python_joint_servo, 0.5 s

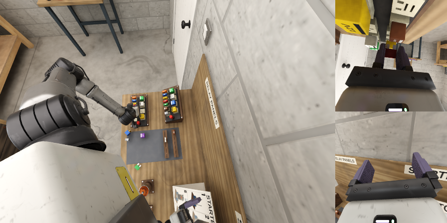R joints -59 -1 -19 135 12 39 138, 196 -156 393, 92 -11 38, -19 -97 17, 94. L joints -6 64 -65 108 -11 -75 142, 193 465 77, 31 56 -77, -87 49 0, 28. Torso joints 586. Base. Head 56 69. Camera 191 46 906, 20 30 -93, 83 -56 0
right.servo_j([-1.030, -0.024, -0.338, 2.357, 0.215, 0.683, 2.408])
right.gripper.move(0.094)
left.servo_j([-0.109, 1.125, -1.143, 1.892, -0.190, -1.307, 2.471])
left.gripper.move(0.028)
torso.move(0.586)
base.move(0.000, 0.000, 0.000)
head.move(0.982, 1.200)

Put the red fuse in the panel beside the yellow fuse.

left.servo_j([-0.110, 1.091, -1.143, 1.840, -0.208, -1.287, 2.476])
left.gripper.move(0.022)
head.move(0.980, 1.200)
